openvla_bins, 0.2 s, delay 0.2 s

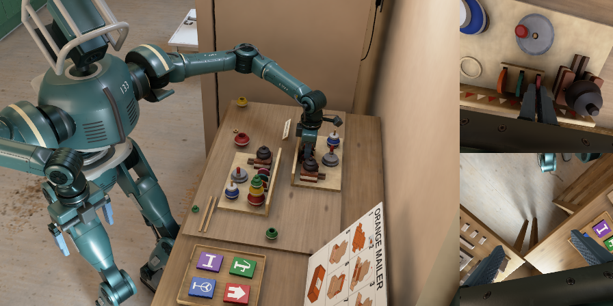R -327 185 1067, 2 76 65, 68 -49 55, 110. L 261 3 1564, 1 77 64, -22 63 -75, 6. Base. Camera 1088, -2 -76 -65

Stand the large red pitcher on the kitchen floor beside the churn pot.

128 128 128 128 128 128 255 128 128 128 129 128 128 41 128 128 128
